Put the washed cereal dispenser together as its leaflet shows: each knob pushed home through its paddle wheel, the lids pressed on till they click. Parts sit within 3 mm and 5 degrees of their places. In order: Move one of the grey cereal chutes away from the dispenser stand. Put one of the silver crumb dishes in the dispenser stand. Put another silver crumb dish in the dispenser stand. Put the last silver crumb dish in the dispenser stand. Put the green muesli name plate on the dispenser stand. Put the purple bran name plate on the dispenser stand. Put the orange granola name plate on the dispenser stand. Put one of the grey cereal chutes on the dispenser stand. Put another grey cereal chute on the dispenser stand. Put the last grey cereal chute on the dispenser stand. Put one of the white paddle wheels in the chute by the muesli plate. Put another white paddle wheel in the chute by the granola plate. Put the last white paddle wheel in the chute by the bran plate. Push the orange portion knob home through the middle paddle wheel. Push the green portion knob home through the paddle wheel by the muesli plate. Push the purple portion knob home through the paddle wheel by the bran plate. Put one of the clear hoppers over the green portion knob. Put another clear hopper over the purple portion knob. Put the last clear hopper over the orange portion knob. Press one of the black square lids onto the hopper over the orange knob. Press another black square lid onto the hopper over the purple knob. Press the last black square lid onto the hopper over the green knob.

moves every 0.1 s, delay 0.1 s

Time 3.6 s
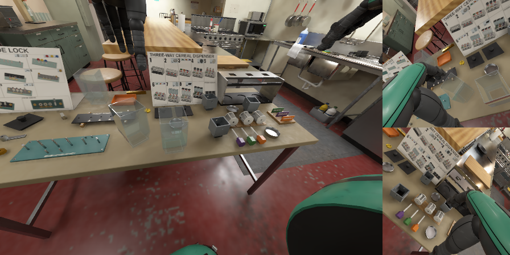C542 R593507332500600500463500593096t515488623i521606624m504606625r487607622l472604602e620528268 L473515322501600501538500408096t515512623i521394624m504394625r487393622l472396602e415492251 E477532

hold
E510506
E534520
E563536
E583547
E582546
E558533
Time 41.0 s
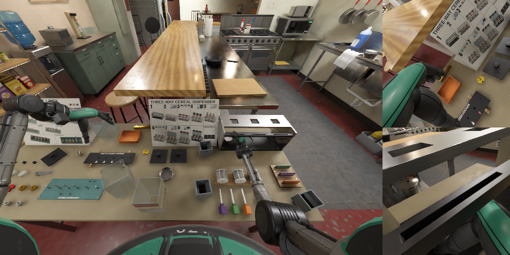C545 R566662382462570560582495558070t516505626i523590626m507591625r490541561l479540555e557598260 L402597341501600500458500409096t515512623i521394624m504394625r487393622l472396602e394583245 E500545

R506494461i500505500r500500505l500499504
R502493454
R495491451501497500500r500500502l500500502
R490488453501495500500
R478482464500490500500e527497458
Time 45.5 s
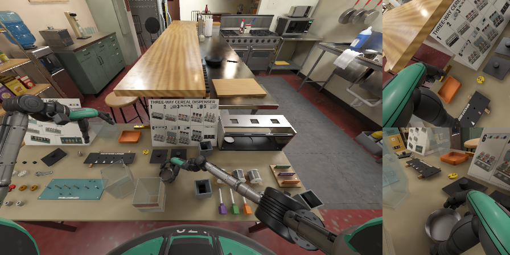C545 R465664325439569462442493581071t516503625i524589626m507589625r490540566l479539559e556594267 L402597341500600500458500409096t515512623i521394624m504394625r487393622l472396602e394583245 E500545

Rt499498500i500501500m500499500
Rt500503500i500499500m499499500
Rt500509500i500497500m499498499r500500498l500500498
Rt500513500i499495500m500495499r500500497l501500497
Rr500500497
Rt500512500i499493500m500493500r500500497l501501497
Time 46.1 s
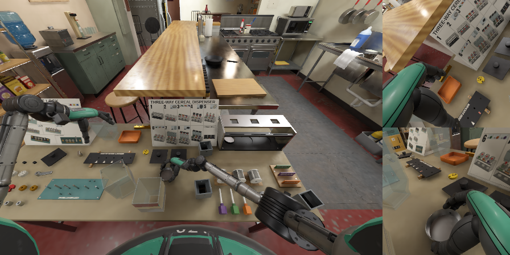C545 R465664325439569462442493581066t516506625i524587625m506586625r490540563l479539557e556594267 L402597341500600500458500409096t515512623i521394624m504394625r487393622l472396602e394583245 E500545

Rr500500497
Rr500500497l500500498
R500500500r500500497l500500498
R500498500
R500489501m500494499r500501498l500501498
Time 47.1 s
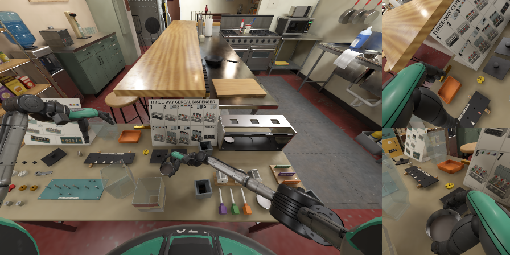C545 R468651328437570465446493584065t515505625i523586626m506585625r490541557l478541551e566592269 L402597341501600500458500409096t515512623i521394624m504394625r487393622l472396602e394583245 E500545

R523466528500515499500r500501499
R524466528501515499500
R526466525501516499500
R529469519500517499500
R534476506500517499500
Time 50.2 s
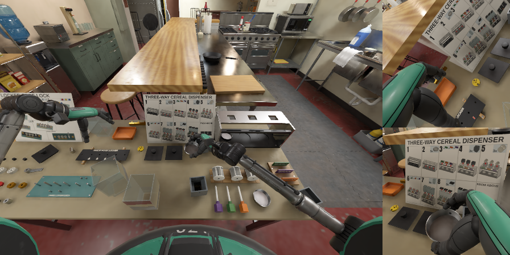C546 R501622336432573505500493600065t515505625i523586626m506585625r490542556l478542551e595590248 L403597340501600500458500409096t515512623i521394624m504394625r487393622l472396602e389576241 E500545

B498455499
B498464499
B499477500
hold
hold
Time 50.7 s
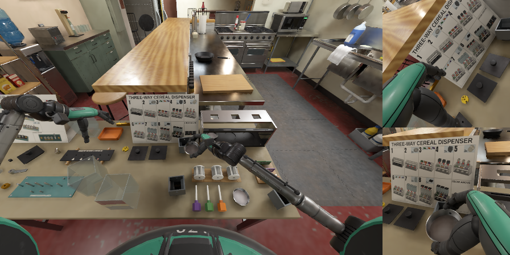C546 R499622336431572505500492600065t515505625i523586626m506585625r490542556l478542551e592590249 L402596340500600500458500409096t515512623i521394624m504394625r487393622l472396602e386576241 E500545

hold
hold
hold
R517505503500507501500
R529510508500515501500
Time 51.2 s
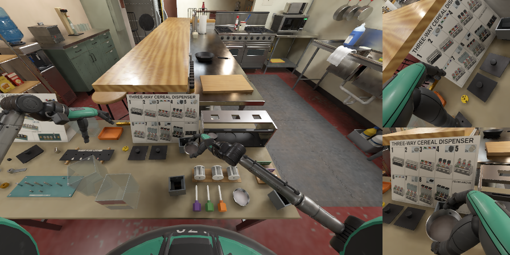C546 R500622336432573505500493600065t515505625i523586626m506585625r490542556l478542551e594590248 L402597340500600500458500409096t515512623i521394624m504394625r487393622l472396602e388576241 E500545

R535514509500518501500
R534513510501519500500
R536513510501519500500
R536513510500519501500
R537514511500519501500
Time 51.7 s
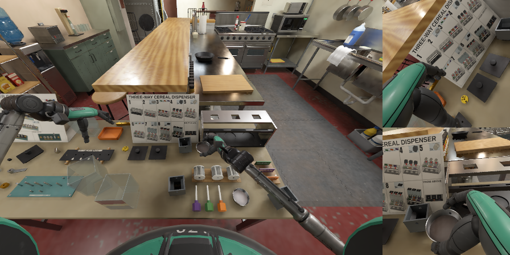C546 R517628342435572525528492596065t515505625i523586626m506585625r490542556l478542551e590595236 L402597340500600500458500409096t515512623i521394624m504394625r487393622l472396602e388576241 E500545

R536514511500519501500e480510482
R535514511501519500500e478510484
R535513511501520500500e475510487
R535513511500520501500e472510490
R535514511500519501500e471509493
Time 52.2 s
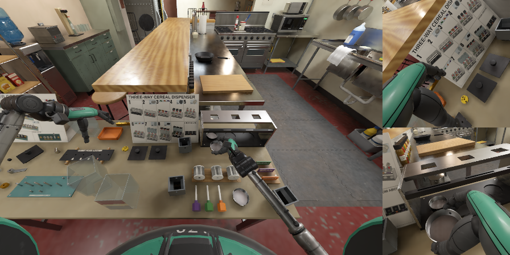C546 R535635348446571545558493581065t515505625i523586626m506585625r490542556l478542551e580600227 L402597340500600500458500409096t515512623i521394624m504394625r487393622l472396602e387576241 E500545

R535514511500519500500t502512500r500501499e471508497
R535514510500519500500e477505502
R535513510500519501500e488503508
R535513512500519501500e495501513
R531514516500517500500e496501519
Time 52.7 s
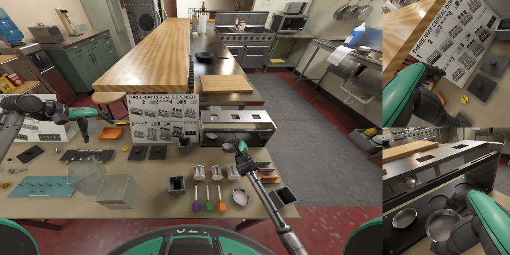C546 R554642354462570560581494558065t517505625i523586626m506585625r490543556l478542551e570603227 L402597340500600500458500409096t515512623i521394624m504394625r487393622l472396602e387576241 E500545

R525515519500514500500e498500524
R514514522500509500500t499512500e497499526
R506511521
R501506514
R500502505
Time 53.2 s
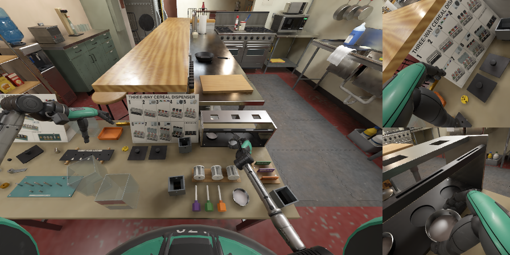C546 R565649363474570567591495541065t516505625i523586626m506585625r490543556l478542551e568603238 L402597340500600500458500409096t515512623i521394624m504394625r487393622l472396602e387576241 E500545

hold
hold
hold
hold
R499504507e504498508
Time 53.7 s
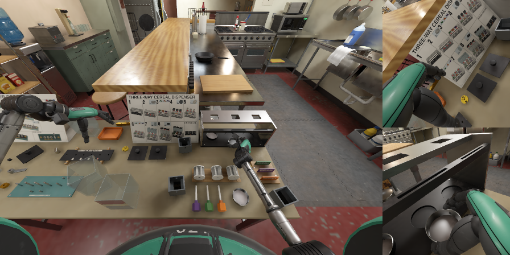C546 R565650365475570567591494541065t516505625i523586626m506585625r490543556l478542551e567603240 L402597340500600500458500409096t515512623i521394624m504394625r487393622l472396602e387576241 E500545

R499508513e506496517
R500509517e502495521
R499509518e497496520
R499506520e498494524
R500502523e501492527
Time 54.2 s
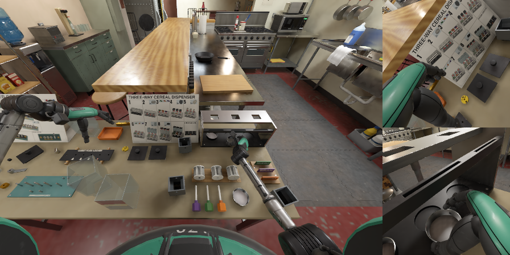C546 R564654372474570567591495541065t515505625i523586626m506585625r490543556l478542551e568601248 L402597340500600500458500409096t515512623i521394624m504394625r487393622l472396602e387576241 E500545

R501498525e500490528
R501500525e495490527
R500501521e492491524
R500501516e493492519
R500501509e496495511
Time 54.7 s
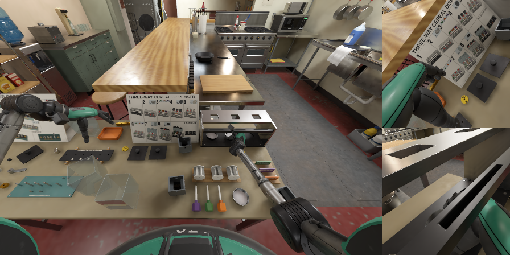C546 R564655384474570567591494541065t515505625i523586626m506585625r490543556l478542551e566596261 L402597340500600500458500409096t515512623i521394624m504394625r487393622l472396602e387576241 E500545

hold
hold
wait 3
Rt501506500i500497500m500497500
Rt500499500i500499500m500499500
Ri500501500m500501500
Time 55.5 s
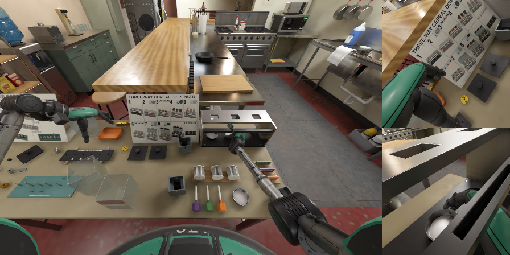C546 R564655386475570567591494541066t516505625i524586626m507585625r490543556l478542551e565595264 L402596340500600500458500409096t515512623i521394624m504394625r487393622l472396602e387576241 E500545

Rt500499500i500502500m500502500
Rt500499500i500503500m500503500
Rt500498500i500503500m500503500
R500500500501500500500t500494500i500506500m500510500r500498504l500499503
Rt500495500i500506500m500508500
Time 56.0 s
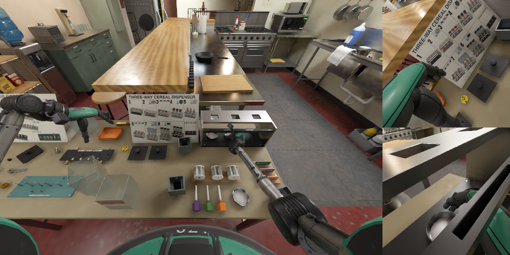C546 R564655386475570567591494541073t515501624i524590626m507589625r490543556l478542551e565595264 L402596340500600500458500409096t515512623i521394624m504394625r487393622l472396602e387576241 E500545

Rt500498500r500498507l501498506
hold
Rr500500504l500500503
Rr500500502l500500502
Rr500500502
hold
Rl500500501
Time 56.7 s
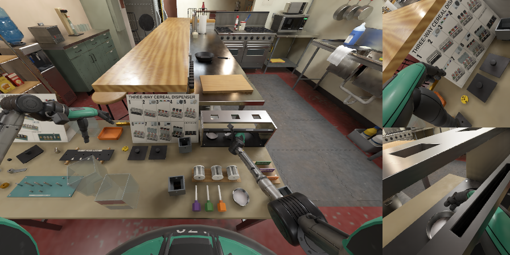C546 R564655386475569567591494541083t515498624i524595626m507596625r490540565l478539559e565595264 L402596340500600500458500409096t515512623i521394624m504394625r487393622l472396602e387576241 E500545

R503499495
R507498485
R510497476
R510496470
R507495465500500500500
R503495458m500499500e518507457
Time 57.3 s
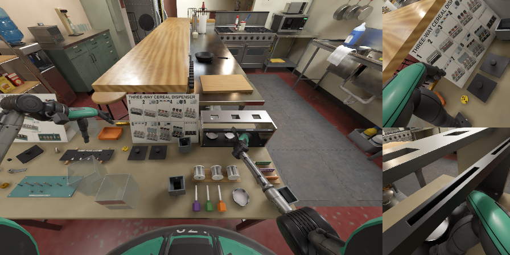C546 R567654377475569567591494540083t515498624i524595626m507596625r490541566l478539559e570598254 L402597340500600500458500409096t515512623i521394624m504394625r487393622l472396602e387576241 E500545

R500493453e518504453
R499491451e517501452
R497486451500499500500t500497500i500504500m500504500e516498452
R495479453500498500500e517495454
R494473455i500502500e517491456
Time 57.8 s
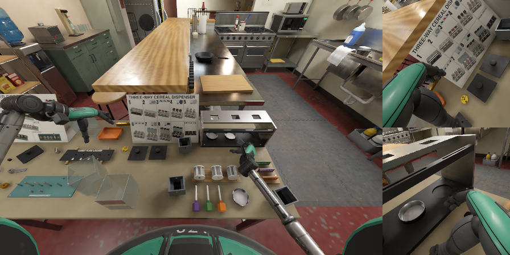C546 R568649354475570567591494540084t515497624i524597626m507596625r490541566l478539559e579600231 L402597340500600500458500409096t515512623i521394624m504394625r487393622l472396602e387576241 E500545

R493471456500498500500e516488458
R492473455500497500500e515484458
R492477453501497500500e513482457
R492484450501497500500e510479455
R491493448500497501500e505477454
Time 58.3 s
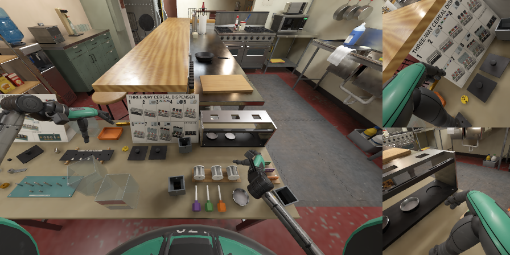C546 R565636330472570566590494544089t515495624i524599626m507599625r490541566l478539559e586594209 L402597340500600500458500409096t515512623i521394624m504394625r487393622l472396602e387576241 E500545

R491503448500497501500e500475456
R492513449e495476458
R492520451501498500500e491477462
R491523452500497500500e488478466
R493525460e487483474
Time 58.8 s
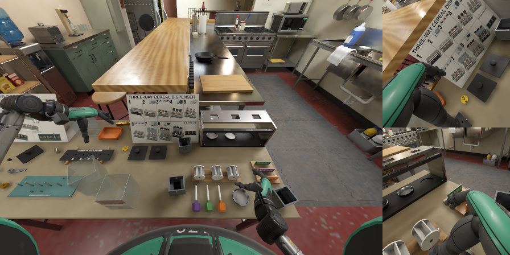C546 R560638304469569565588494548089t515495624i524599626m507599625r490541566l478539559e586581187 L402597340500600500458500409096t515512623i521394624m504394625r487393622l472396602e387576241 E500545

R495528472e488493486
R497523485
R499512494500499500500
hold
hold
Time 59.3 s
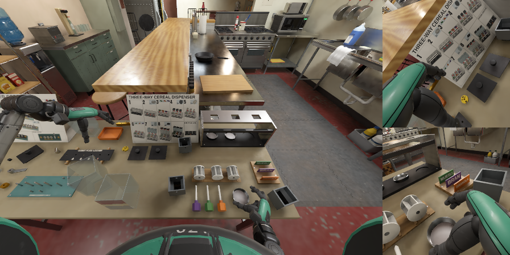C546 R558649291468569564587494550089t515495624i524599626m507599625r490541566l478539559e581578180 L402597340500600500458500409096t515512623i521394624m504394625r487393622l472396602e387576241 E500545

R500500501
hold
R500500500
R499501502
R497503505500501500500
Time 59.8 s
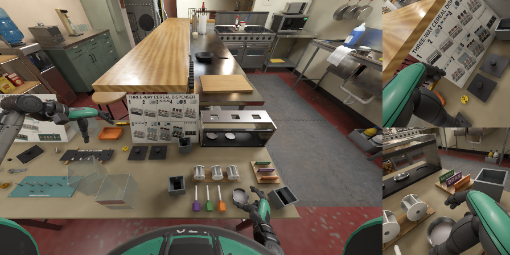C546 R558649291468570564586494550089t515495624i524599626m507599625r490541566l478539559e581578180 L402597340500600500458500409096t515512623i521394624m504394625r487393622l472396602e387576241 E500545

R496508506
R498513504
R500517501
R501518500
R500514500
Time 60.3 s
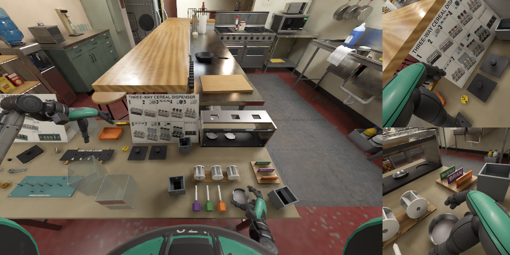C546 R557654293468570565587494549089t515495624i524599626m507599625r490541566l478539559e579581182 L402597340500600500458500409096t515512623i521394624m504394625r487393622l472396602e387576241 E500545

R500507500
hold
hold
Rt500506500i500495500m500495500
Rt500511500i500490500m500489500
Rt499511500i500489500m500488500
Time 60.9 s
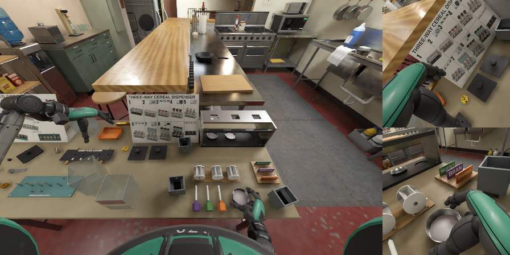C546 R557658293468570564587494549086t516496625i524597626m507598625r490541566l478539559e577583183 L402597340500600500458500409096t515512623i521394624m504394625r487393622l472396602e387576241 E500545

Rt499511500i500490500m500488500
Rt499501500i500501500m499500500
Rt500505500i499500500m500501500r500500499l501500499
Rt500510500i499498500m500499499r500500497l501500497
Rt501511500i500495500m500496499
